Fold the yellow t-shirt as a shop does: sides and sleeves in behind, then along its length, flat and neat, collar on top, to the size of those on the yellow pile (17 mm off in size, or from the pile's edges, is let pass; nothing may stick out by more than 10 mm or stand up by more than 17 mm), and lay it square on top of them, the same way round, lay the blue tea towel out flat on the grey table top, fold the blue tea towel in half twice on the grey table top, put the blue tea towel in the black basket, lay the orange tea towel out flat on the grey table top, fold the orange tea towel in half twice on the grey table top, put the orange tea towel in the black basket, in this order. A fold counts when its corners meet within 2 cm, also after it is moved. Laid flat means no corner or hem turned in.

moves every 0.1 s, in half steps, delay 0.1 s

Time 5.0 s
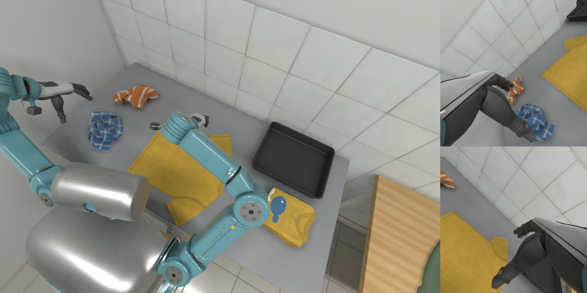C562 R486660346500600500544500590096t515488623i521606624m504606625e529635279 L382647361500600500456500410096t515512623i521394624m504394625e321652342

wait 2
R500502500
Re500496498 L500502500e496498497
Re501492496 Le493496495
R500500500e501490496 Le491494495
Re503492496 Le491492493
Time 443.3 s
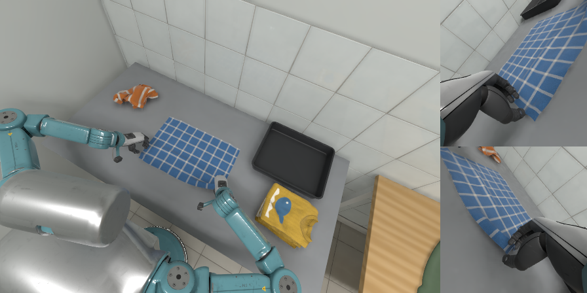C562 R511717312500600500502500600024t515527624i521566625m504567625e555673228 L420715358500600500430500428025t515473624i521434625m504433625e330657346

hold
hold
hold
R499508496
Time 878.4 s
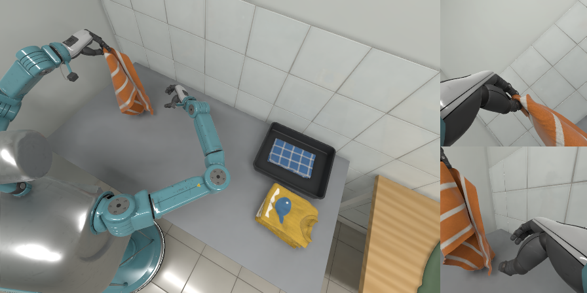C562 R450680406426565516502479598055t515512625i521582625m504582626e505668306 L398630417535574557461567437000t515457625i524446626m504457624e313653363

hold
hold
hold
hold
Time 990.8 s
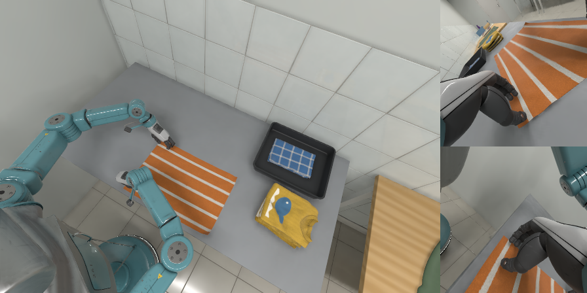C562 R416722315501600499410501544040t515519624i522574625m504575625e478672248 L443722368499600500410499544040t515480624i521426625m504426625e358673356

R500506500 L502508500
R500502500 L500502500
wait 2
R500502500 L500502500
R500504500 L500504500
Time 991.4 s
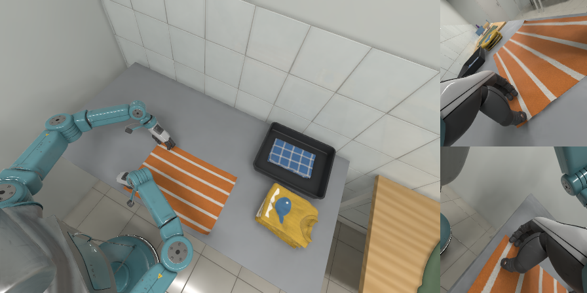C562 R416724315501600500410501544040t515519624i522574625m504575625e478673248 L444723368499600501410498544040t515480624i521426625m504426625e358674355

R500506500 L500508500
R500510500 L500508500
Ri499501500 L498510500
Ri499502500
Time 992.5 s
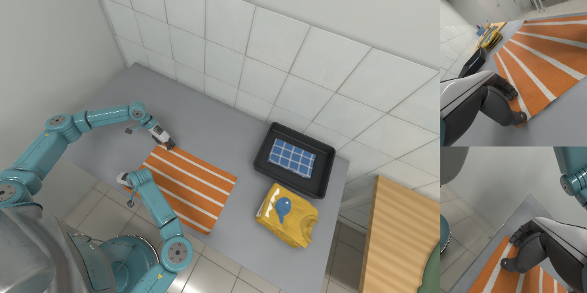C562 R415724315501600500410500544039t515519624i521573625m504574625e478674248 L444724368500600501410499544039t515481624i521427626m504426625e358674355

Rt500504500i501495500m500495500 Lt500495500i500506500m500505500
R504508501m500496500 Lt500495500i500506500m500505500
Rt500503500i500496500m500495500 Li500506500m500505500
Rt500504500i500496500m500496500 L498508502t500495500i500506500m500505500
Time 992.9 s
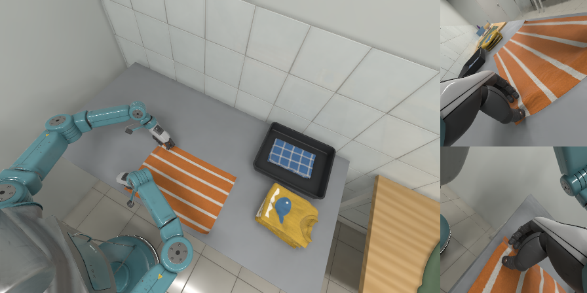C562 R415724315501600500410500544027t515525624i521567625m504567625e478674248 L444724368500600501410499544025t515474625i521434626m504434625e358675355

R502510498i500496500m500496500 Lt500495500i500506500m500505500
Rt500504500i500496500m500496500 L498510502500500502500t500495500i500506500m500505500
Rt500504500i500496500m500496500 Lt500495500i500506500m500505500
Rt500504500m500496500 Lt500495500i500506500m500505500
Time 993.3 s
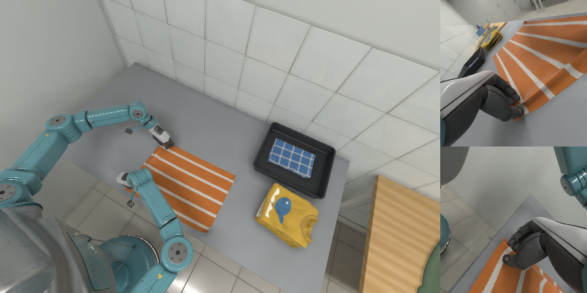C562 R415724315501600500410500544020t515528624i521563625m504562625e478674248 L444724368499600501410499544015t515469625i521440626m504439625e358674355

Rt500504500i500497500m500496500 Lt500495500i500506500m500505500
R502508500t500504500i500497500m500496500 Lt500494499i500507499m500505500
Rt500504500i500497500m500496500 Lt500494500i500507499m500505500
R502510500t500505500i500497500m500496500 Lt500494499i500506498m500505500
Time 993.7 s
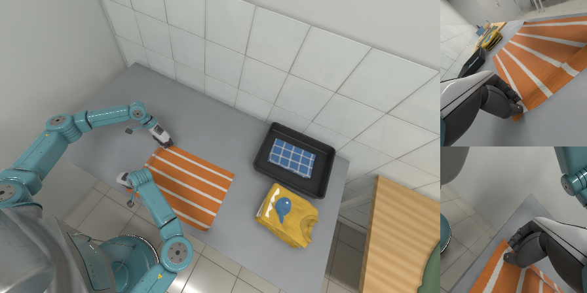C562 R415724315501600500410501544010t515532624i521558625m504557625e478674248 L444724368499600501410499544003t515464625i521447626m504446625e358674355

Rt500505500i500497500m500496500 L500508502t500499500m500505500
Rt500505500i500497501m500496500 Lt500498499i500502499
R502508500t500505500i500497501m500496500 Lt501492498i499505499m500501499
Rt500506500i500496500m500495500 L498510502t501487496i499507497m500501498
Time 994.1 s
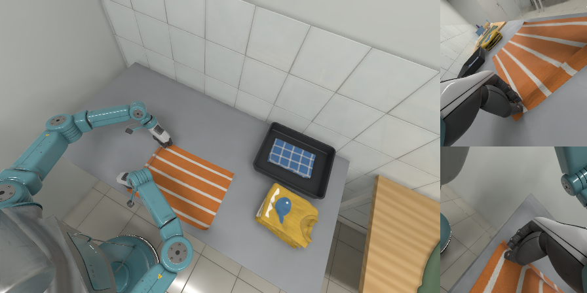C562 R415724315501600500410501544002t515536625i521555625m504553625e478674248 L444724368499600501410499544000t515464625i521449625m504450626e359674355

Rt500507499i500494499m500495500 Lt501486496i499508497m500502498
Rt500503499i500494499
hold
Rt501510497i500496498
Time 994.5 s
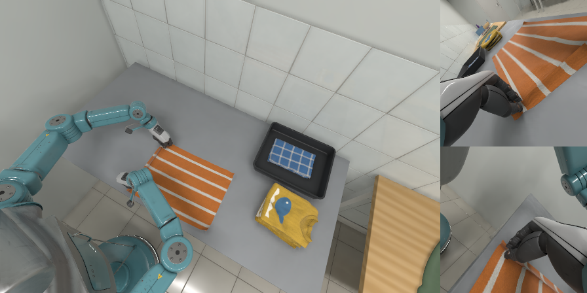C562 R415724315501600500410501544000t515537626i521552626m504549626e478674248 L444724368499600501410498544000t515462625i521449626m504449625e358674355

Rt501514496i499495498m501497498
Rt501517495i499493497m501496498
hold
hold
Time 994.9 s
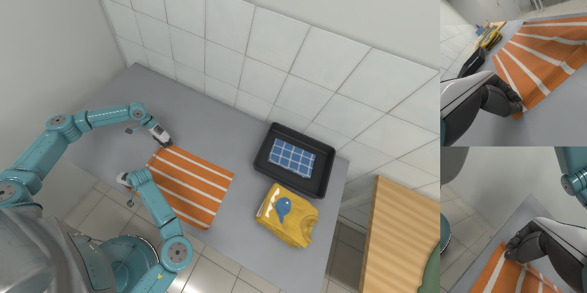C562 R415724315501600500410501544000t515537625i521552626m504549626e478674248 L444724368499600501410498544000t515462625i521449626m503449625e358674355

R502508498
L502510500
hold
R504510499
L502508500
hold
L502510500
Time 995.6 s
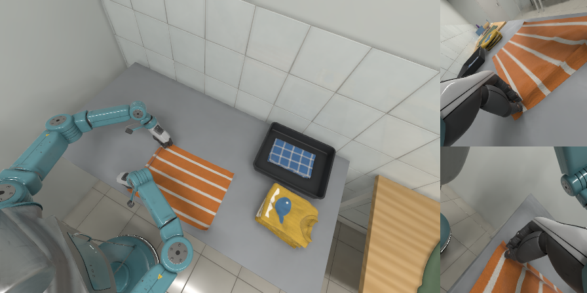C562 R416724315501600500410501544000t515538625i521552626m505549626e478674248 L444724368499600501410498544000t515462625i521449626m503449625e359674355

R504510499
hold
R507510497 L502510500
hold
L502508500
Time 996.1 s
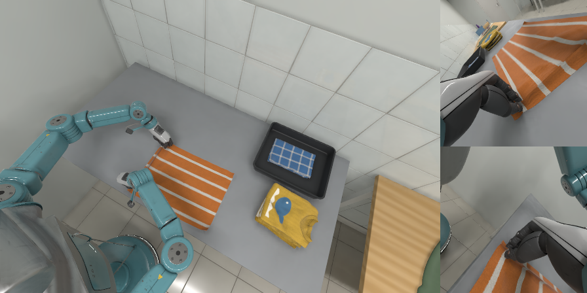C562 R416724315501600500410501544000t515538625i521552626m505549626e478674248 L444724368499600501410498544000t515462625i521449626m503449625e359674355

L502510500
hold
R507510497 L502508500
L502510498
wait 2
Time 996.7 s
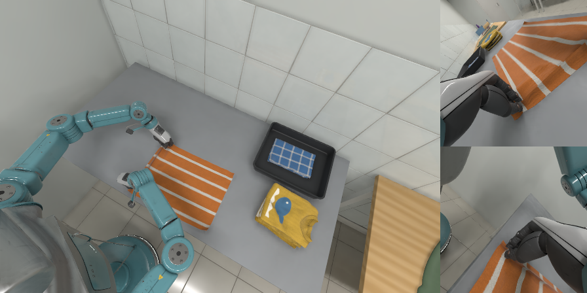C562 R416724315501600500410501544000t515538625i521552626m505549626e479674248 L445724368499600501410498544000t515462625i521449626m503449625e359675355

R504508499
hold
R504510499 L502508500
hold
L500510500
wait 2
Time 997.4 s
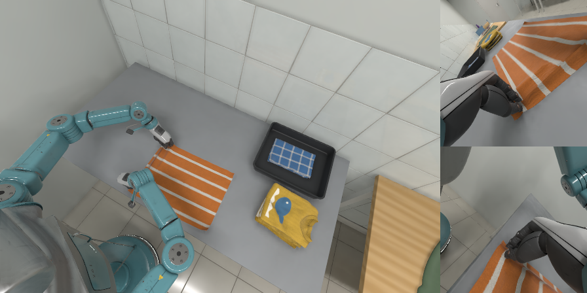C562 R416724314501600500410501544000t515538625i521552626m505549626e479674247 L445724368499600501410499544000t515462625i521449626m503449625e359675355

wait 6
Rt502520493i499489495m500494496 Lt502483494i498512496m501504498
Rt502523491i498487494m500493496 Lt502479492i498514494m501506497
hold
Lt503479492
hold
hold
R504504499 L502504502
R506498499500502502500 L504498501
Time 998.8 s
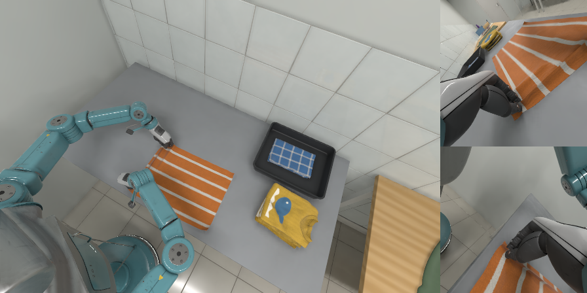C562 R417724314501600500410501544000t514539625i519552626m504549626e479674247 L445724368499600501410498544000t514462625i520449626m504450625e359675355

R508490497 L508488499500500502500
R507480495501500504500 L508478497
R509474493 L508474497
R509476495500500502500 L508474497
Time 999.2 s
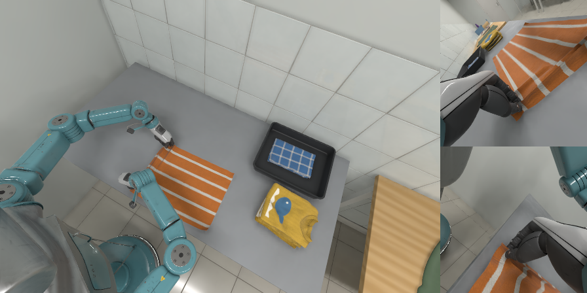C562 R418722314500600501410499545000t514539625i519552626m504549626e481673246 L446722367498600501410498544000t514461625i520449626m504450625e361674355

R509476495499500504500 L508476497500500502500
R509476495 L508476497
R507482495502500502500 L508480497
R505488497 L506488499
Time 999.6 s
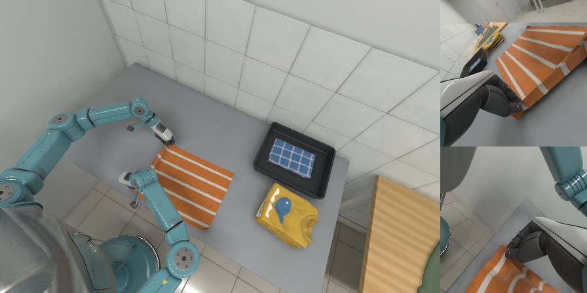C562 R420716313498600501410498544000t514539625i519552626m504549626e483672245 L448716367497600501410497544000t514461625i520449626m504450625e363672356

R502494498 L502494500
hold
L500500500
hold
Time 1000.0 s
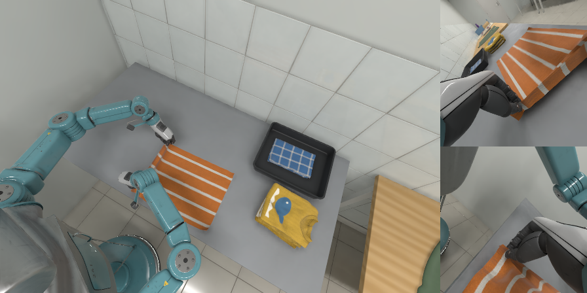C562 R421714313497600502410497544000t514539625i519552626m504549626e484671244 L448714366497600501410497544000t514461625i520449626m504450625e363671356

hold
R502498500 L502500500
R504496499 L504496499502500502500
R509492495500500502500 L508490497
R511486494 L511484494
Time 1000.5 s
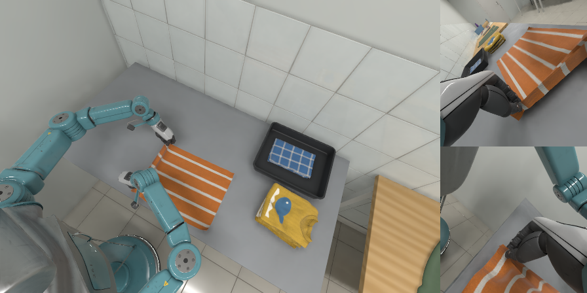C562 R421714312497600501410497544000t514539625i519552626m504549626e484671244 L449714366496600501410496544000t514461625i520449626m504450625e364671356

R517478492502500502500 L515480492502500502500
R522474491501500504500 L520476491
R524474489501500504500 L524472489501500504500
R526472488501500504500 L524472489501500504500
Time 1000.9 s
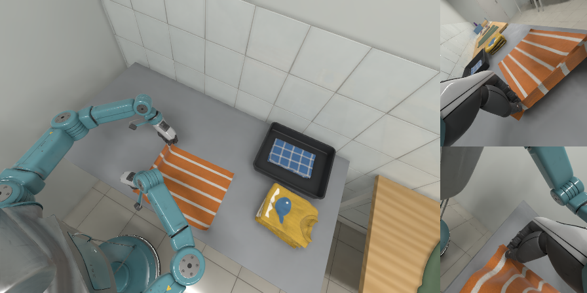C562 R424710311495600502410494544000t514539625i519552626m504549626e487670241 L452710365495600502410495544000t514461625i520449626m504450625e367669356

R526472488 L526472490503500505500
R526474488502500502500 L526474490
R526476488501500504500e519488481 L526476488502500502500
R528476488501500504500 L526476488502500502500
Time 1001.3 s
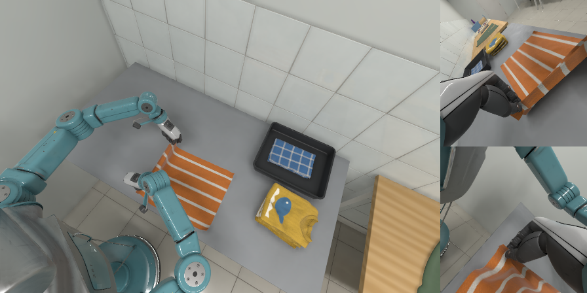C562 R430703308492600504411491544000t514539625i519552626m504549626e491668237 L458703362492600504411491544000t514461625i520449626m504450625e374666355

R528476488501500504500 L526476490503500505500
R526476488501500504500 L526476488503500505500
R528478488501500504500 L526478488503500505500
R528478488501500504500 L528478488501500504500
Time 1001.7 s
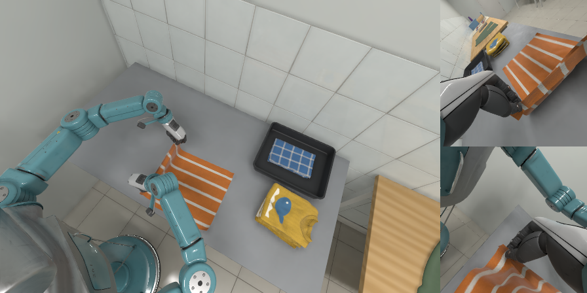C562 R436698306489599505411488544000t514539625i519552626m504549626e494667233 L463698359489599506411487544000t514461625i520449626m504450625e381662353

R528480486501500504500 L528478488501500504500
R528480486503500505500 L528478486503500505500
R530480486503500505500 L528480486503498505500e535472485
R530480486501498504500 L528482488503498505500e535474483
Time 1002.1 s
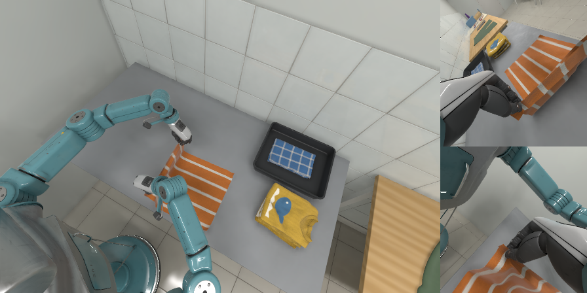C562 R442694303486599507411484543000t514539625i519552626m504549626e497667229 L469693357485599507411484543000t514461625i520449626m504450625e388659350

R528482486501498504500 L528482488501500504500
R528484488501500504500 L526484488501500504500
R524486489501500504500 L524486489501500504500
R520490491 L517490492
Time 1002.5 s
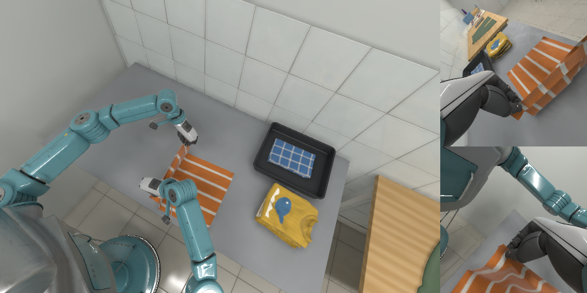C562 R448690300482598508412481543000t514539625i519552626m504549626e500667224 L475690354482598509412480543000t514461625i520448626m504450625e396654346

R513494494500500502500 L513494496502500502500
R507496497 L507496497
L504498499
hold
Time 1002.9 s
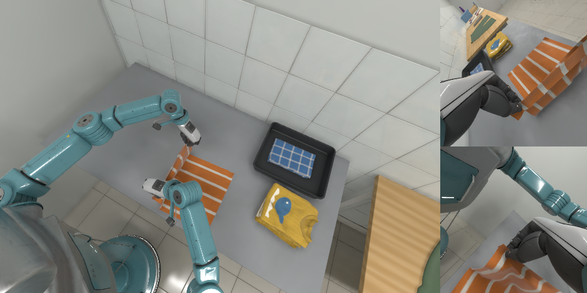C562 R451688299481598508412479542000t514539625i519552625m504549626e501667222 L477688353481598509412478542000t514461625i520448626m504450625e400652343

hold
hold
hold
L498500502
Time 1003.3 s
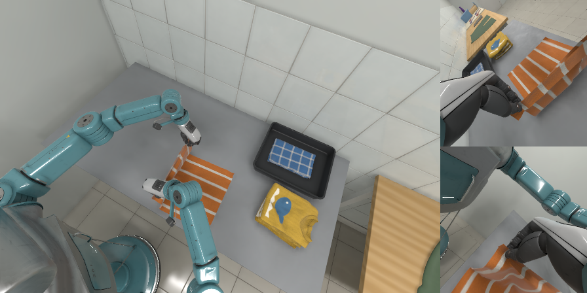C562 R451688299481598508412479542000t514539625i519552626m504549626e501667222 L477688353481598509412479542000t514461625i520448626m504450625e401652343

R498500502 L496500501 B500499500
R496500501 L496500501 B501498500
R493500503 L493500503 B502496500
R491500505 L491500505 B502495500
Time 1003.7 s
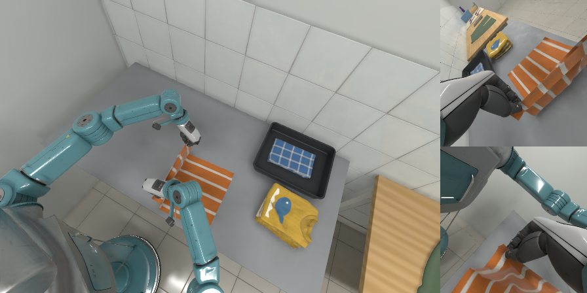C562 R450688299481598508412479542000t514539625i519552625m504549626e501667223 L477688353481598509412479542000t514461625i520448626m504450625e400652343

R489500504 L489500506 B502495500
R485500506 L487500506 B503494500
R483500508 L485500508 B503492500
R485500508 L485500508 B504491500
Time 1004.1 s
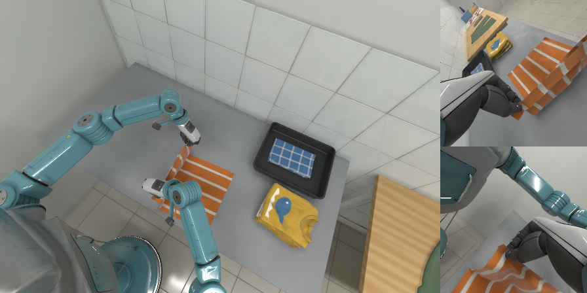C562 R450688299481598508412480542000t514539625i519552625m504549626e502667223 L477688353481598509412479542000t514461625i520448626m504450625e400652344

R483500508e497492510 L480498509 B504491500
R478500511 L480500511 B504490500
R476500513 L478502513 B505489500
R478500511 L476500511 B505488500
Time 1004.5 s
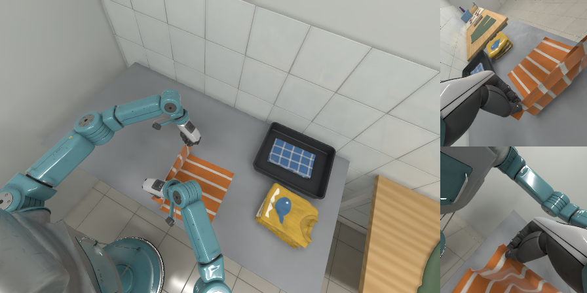C562 R450688299481598508412480542000t514539625i519552625m504549626e505666223 L477688353481598509412479542000t514461625i520448626m504450625e400653344

R476500513 L476502513 B505488500
R472500512 L474500512 B506487500
R472500512 L472500514 B506487500
R474500514 L474500514 B506486500
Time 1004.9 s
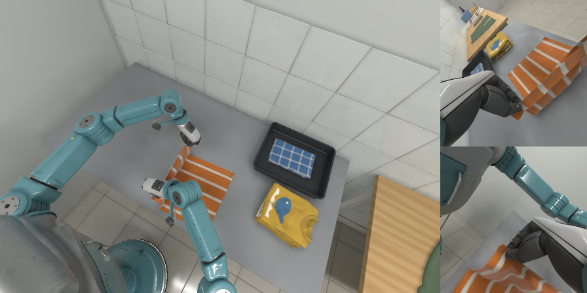C562 R450688299481598508412480542000t514539625i519552626m504549626e508665225 L477688353481598509412479542000t514461625i520448626m504450625e401654344

R472500514 L472498514 B506485500
R470500514 L469498516 B507485500
R470500514 L469500516e470500510 B507485500
R469500516 L469502516e470496510 B507485500
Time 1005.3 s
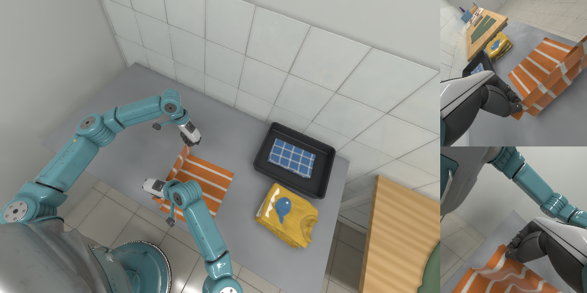C562 R451688299481598508412479542000t514539625i519552625m504549626e512665226 L477688353481598509412479542000t514461625i520448626m504450625e401655343

R469500516 L469500516 B506485500
R469500516 L469500516 B506485500
R469498516 L469500516 B507485500
R470500514 L469500516 B507485500
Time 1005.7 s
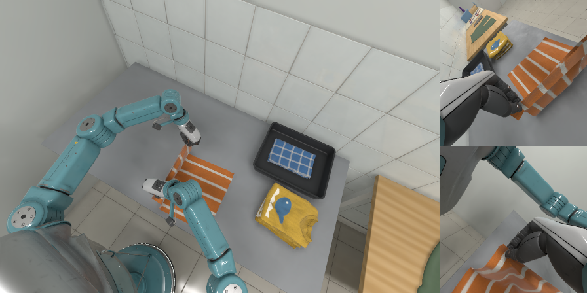C562 R450688299481598508412480542000t514539625i519552625m504549626e515664227 L477688353481598509412479542000t514461625i520448626m504450625e401655342

R472500514e485492516 L472500514 B506485500
R470500514e484490516 L472500514 B506485500
R470500514 L472500514 B506486500
R472500514 L472502514 B506487500
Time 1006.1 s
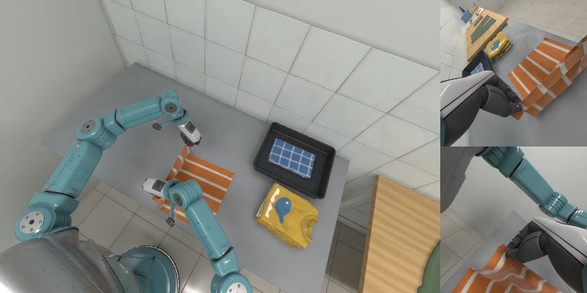C562 R451688299481598508412480542000t514539625i519552625m504549626e517663228 L477688353481598509412479542000t514461625i520448626m504450625e402656340

R474500514 L472502514 B506487500
R474500512 L476498513 B506487500
R476500511 L478498513 B505488500
R478500511 L478500513 B505489499
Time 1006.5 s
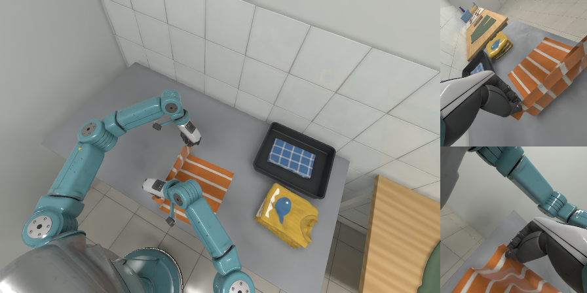C562 R451688299481598508412479542000t514539625i519552625m504549626e519662229 L477688353481598509412479542000t514461625i520448626m504450625e403656338

R478500511 L476500511 B504490500
R482500510 L480500509 B504490500
R483500508 L482500510 B504491500
R485500506 L487500508 B503492500
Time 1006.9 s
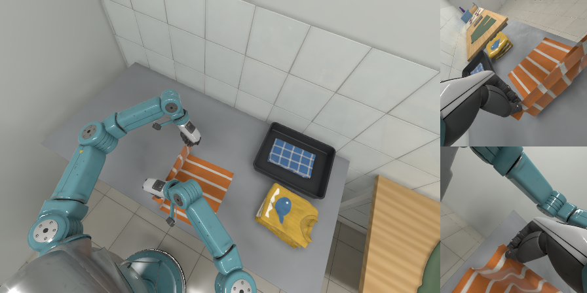C562 R451688299481598508412480542000t514539625i519552625m504549626e520662229 L477688353481598509412479542000t514461625i520448626m504450625e404656336

R487500506 L487502506 B503493500
R487498506 L487500506 B503494500
R489500504 L491500505 B502496500
R492500503 L493500505 B501497500
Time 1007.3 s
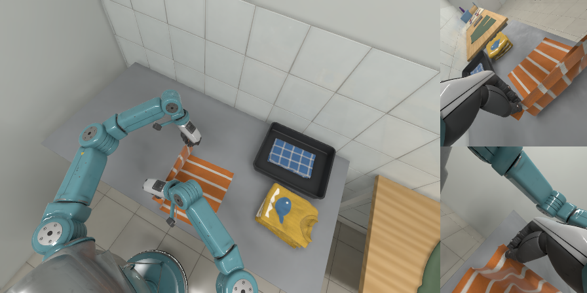C562 R451688299481598508412480542000t514539625i519552625m504549626e521661229 L477688353481598509412479543000t514461625i520448626m504450625e405657335

R493500503 L493500503 B501497500
hold
R500500500 L500500500
hold
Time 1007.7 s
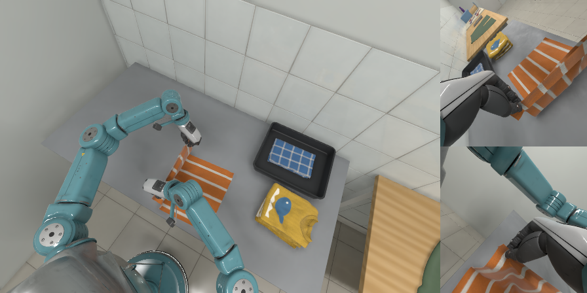C562 R451688299481598508412479542000t514539625i519552625m504549626e521661229 L478688353481598509412478542000t514461625i520448626m504450625e405657334

hold
hold
hold
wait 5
R502502498e505492497 L502502498
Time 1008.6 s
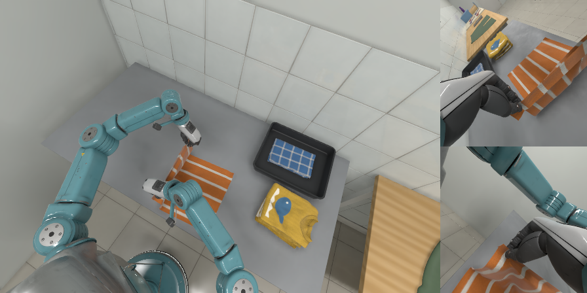C562 R451688299481598508412479543000t514539625i519552625m504549626e521661229 L477688353481598509412479542000t514461625i520448626m504450625e405657334

R507504497e511488492 L507506497
R511506496502500502500e513494492 L511508496502500502500
R515512494e518500487 L517510494
R518514490501500504500e520502485 L520512491501500504500
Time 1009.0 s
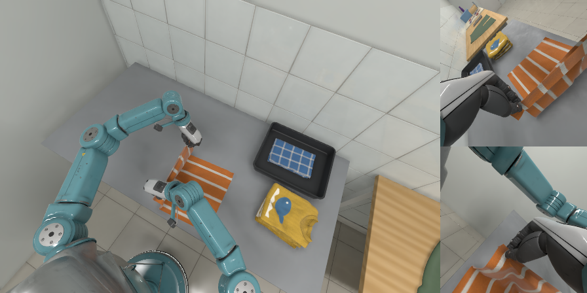C562 R452689298481598509412479542000t514539625i519552625m504549626e523660228 L478689352480597510412478542000t514461625i520448626m504450625e406657334

R520516489501500504500e523502481 L522516489501500504500
R524516489503498505500e525500479 L526518488501500504500
R526518490503500505500e525508479 L528518488503498505500
R526520488501500506500e523518479 L528518488503500505500
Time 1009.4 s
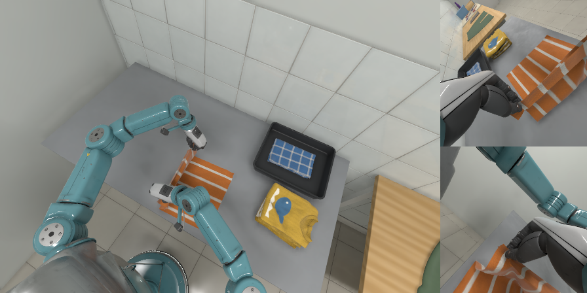C562 R455692296478597510412476542000t514539625i519552625m504549626e528660224 L482692350478597511413475542000t514461625i520448626m504450625e411658334

R526520488501500506500 L526518488501500504500
R526520488503500505500 L526520488501500504500
R526520488503500505500 L528520488503500505500
R526520488501498504500 L528520488503500505500
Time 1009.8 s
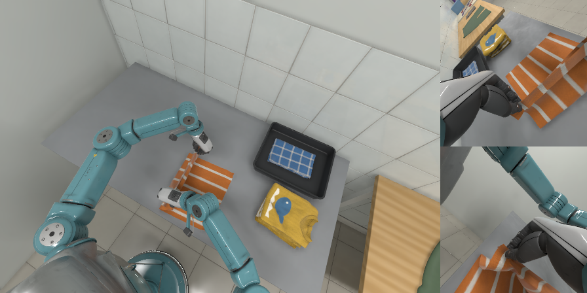C562 R462696294474596512414471541000t514539625i519552625m504549626e532664220 L489696347474596512414471541000t514461625i520448626m504450625e417659333

R526520490501498504500 L526520488501498504500
R526522490501500504500 L526522488501498504500
R526520488503500505500 L526522488503500505500
R526520488503500505500 L528520488
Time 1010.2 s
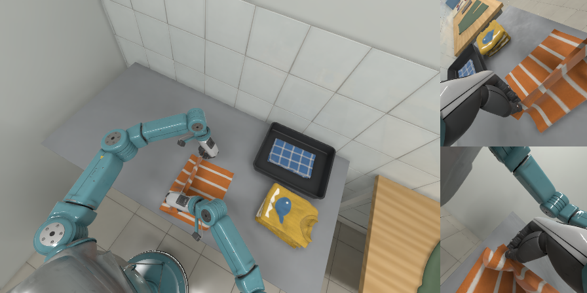C562 R467701291471595513414468540000t514539625i519552625m504549626e536670215 L494701345470595513414467540000t514461625i520448626m504450625e423660331

R524522487501500504500 L526520488502500502500
R526522490501500504500 L526522488501500504500
R526522490501500504500 L528520488503500505500
R526520488501500504500 L528520488503500505500
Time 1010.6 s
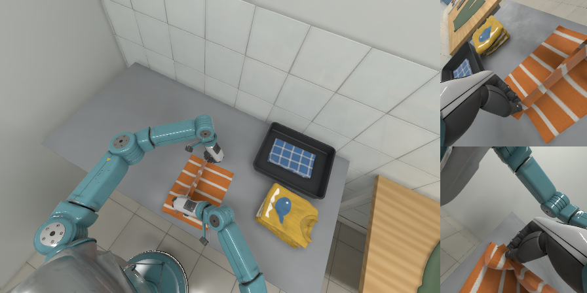C562 R472705289468594515415465540000t514539625i519552625m504549626e538675210 L499705343468594515415465540000t514461625i520448626m504450625e429661329

R526520488501500504500 L526520488
R526522490501498504500 L526522488502500502500
R526524490e507514481 L526522488501500504500
R524522487501500504500e507512479 L526522490501498504500
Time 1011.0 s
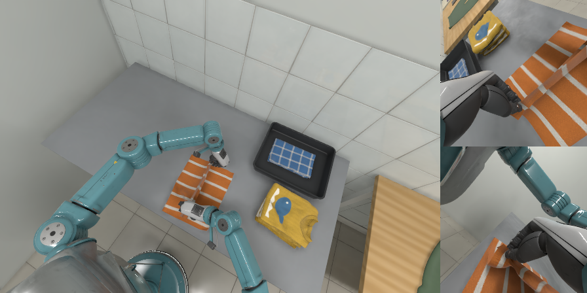C562 R478710287464592516416461539000t514539625i519552625m504549626e540680205 L506710340465592516416461539000t514461625i520448626m504450625e436662326

R524522489 L526522490501498504500
R524522489501500504500 L524522487504500503500
R522520489 L524520489504500503500
R522516491502500502500 L520516491502500502500
